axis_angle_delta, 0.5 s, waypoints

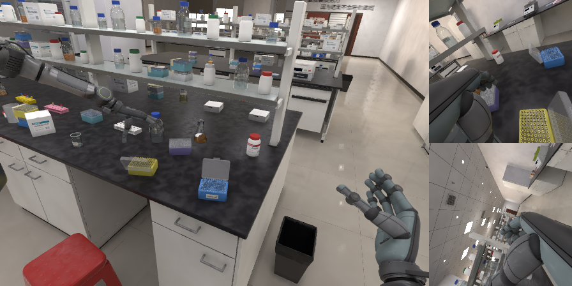R 843 -15 364, -15 91 38, 99 16 0, 108, tips 18 -8 148, 25 119 149, 5 119 149, -15 119 145, -33 119 125. L 406 738 163, 17 -12 -98, -99 -4 -17, 114, tips 17 27 137, 25 -139 139, 4 -140 139, -15 -140 135, -34 -137 112. Camera 388 -292 669, 31 83 -47, 95 -32 4

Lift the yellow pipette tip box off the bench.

right position: 0.1 0.0 -0.1; rotation: 0.98 0.00 -0.21 0.1; gripper: 10.9; thumb: 0.0 0.1 0.0; index: 0.0 0.0 0.0; middle: 0.0 0.0 0.0; ring: 0.0 0.0 0.0; little: 0.0 -0.1 0.1
left position: -2.4 -3.2 -3.6; rotation: 0.28 0.02 -0.96 24.2; thumb: 0.1 0.0 0.0; index: 0.0 0.0 0.0; middle: 0.0 0.0 0.0; ring: 0.0 0.0 0.0; little: 0.0 0.0 0.0
